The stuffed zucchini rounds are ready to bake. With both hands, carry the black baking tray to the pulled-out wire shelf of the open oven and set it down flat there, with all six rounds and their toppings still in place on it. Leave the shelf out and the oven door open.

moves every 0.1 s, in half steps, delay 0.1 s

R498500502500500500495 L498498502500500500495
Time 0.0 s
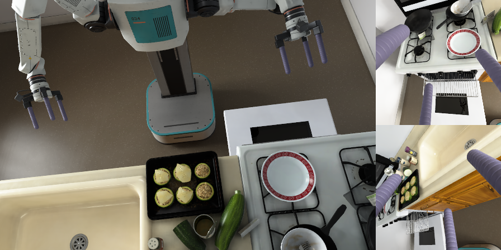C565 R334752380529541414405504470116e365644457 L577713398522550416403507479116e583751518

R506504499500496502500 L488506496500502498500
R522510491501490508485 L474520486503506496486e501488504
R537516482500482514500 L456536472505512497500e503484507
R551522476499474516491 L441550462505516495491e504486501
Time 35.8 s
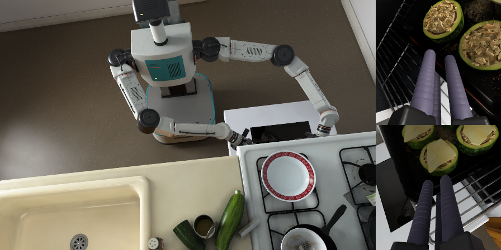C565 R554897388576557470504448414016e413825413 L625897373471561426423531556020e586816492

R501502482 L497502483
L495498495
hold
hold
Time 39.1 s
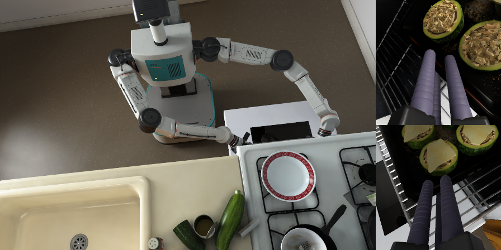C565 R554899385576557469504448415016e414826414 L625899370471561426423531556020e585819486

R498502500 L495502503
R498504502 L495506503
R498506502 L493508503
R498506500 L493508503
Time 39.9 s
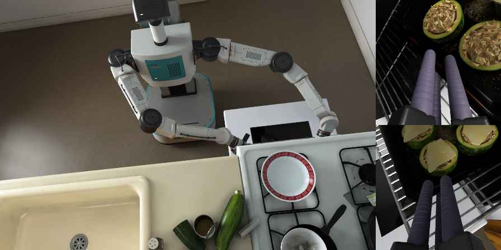C565 R554903385576557469504448415016e415829415 L625903370471561426423531556020e584821484

R498506502 L495508503
R498506502 L495506503e497516493
R498510502 L494508501e497518495
R498496502500500502500 L498494502500500498500e499502492
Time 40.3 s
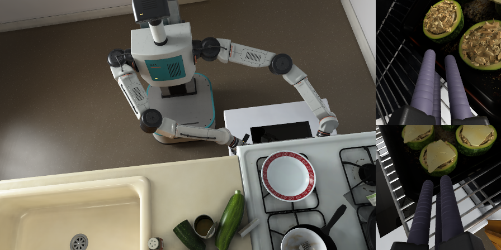C565 R554904385577556469504448415016e415830415 L625905370471562427423531556020e583822483

L496488501e501492496
R498496502498498502500
hold
L496494501498502498500
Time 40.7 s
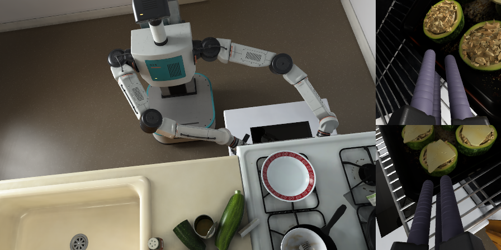C565 R554904385577557469504449414016e415830415 L625904370471562427423530556020e584822483

hold
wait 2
L495494503
hold
R496498501495498503500 L494496501499502496500
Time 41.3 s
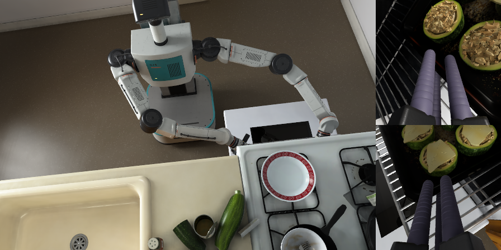C565 R554904385576557469504449414016e415830415 L625904370471561427423530556020e584822483

R496502501 L494500501
R498508502 L494504501
R498512502 L494508501499502494500
R498498502498500502500 L496492501498500498500
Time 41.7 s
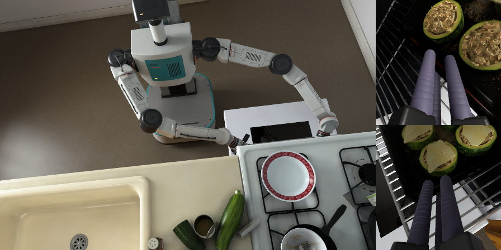C565 R554904385577556469504448415016e415830415 L625905370471561427423530556020e583822482

hold
L496492501501502496500
hold
hold
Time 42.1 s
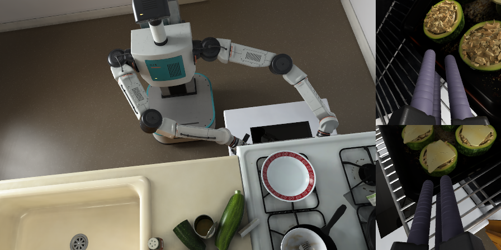C565 R554904385577556469503448414016e415831415 L625905370471561426422530555020e583822483

hold
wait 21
R496498501495498503510 L494498501499502496510
R496498501495496503505 L494498501499502494505
L494496501
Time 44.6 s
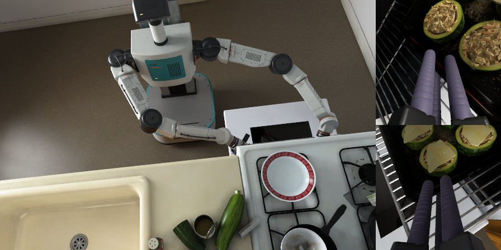C565 R554904385576556469503448415016e415830415 L625905370471561426422530555020e583822483

R498498502
R492502501 L501498506
R487490506500500502505 L502488512500502500506
R474480510500500502508 L506476523500500500509
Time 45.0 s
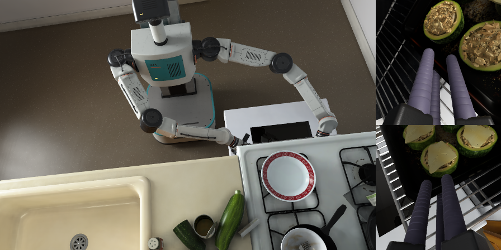C565 R554903385576557469505447415021e415829415 L625904370472562427424532556025e584821484

R461468514 L511462532
R451460516500500500524 L512454540500500500519
R440454518 L516448549
R434448521500500500540 L518444552500500500537
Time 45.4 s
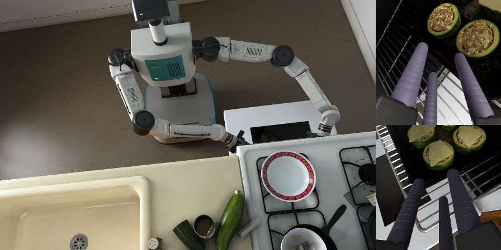C565 R545896388576557469505447416048e407825410 L628897378472562427424532556053e586817491

R429446523 L518440552
R432450521500500500540 L516442549500502500538
R441456517500500500521 L514452541500502500500
R451464512502500500514 L511462532500500500512
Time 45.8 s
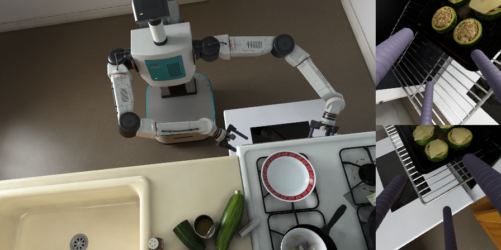C565 R531885393576557468505446416107e391817405 L632884389472562427424532556107e587812503

R464474510 L506470523
R474482508 L504478515
R487490504 L501488508
hold
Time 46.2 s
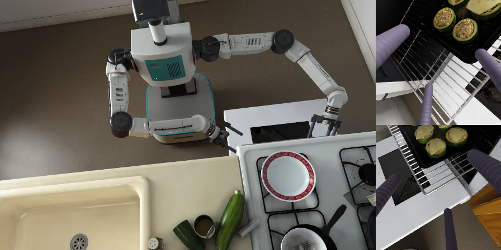C565 R524880394576557469505447415116e383812403 L634879393472562427424532556116e587810508

R498498502
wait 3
R500498500
R502498500 L498496502
hold
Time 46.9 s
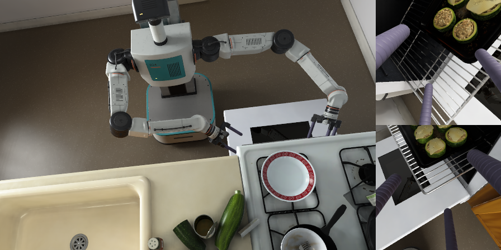C565 R524880394576557469505447415116e383811403 L634879393472562427424532556116e587810508

hold
hold
hold
hold
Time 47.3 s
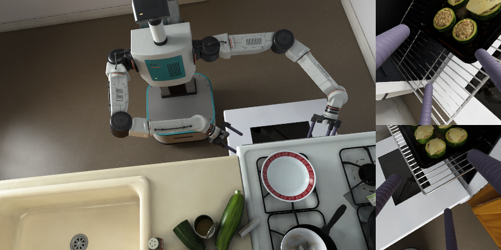C565 R524880394576557469505447415116e383811403 L634879393472562427424532556116e587810509

hold
hold
hold
hold
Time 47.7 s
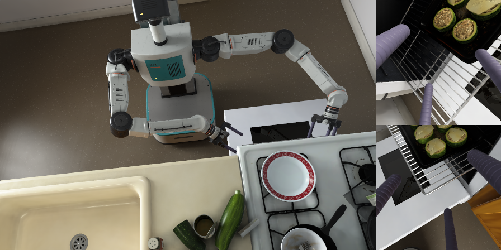C565 R524880394576557469505447415116e383811403 L634879393472562427424532556116e587810509

done
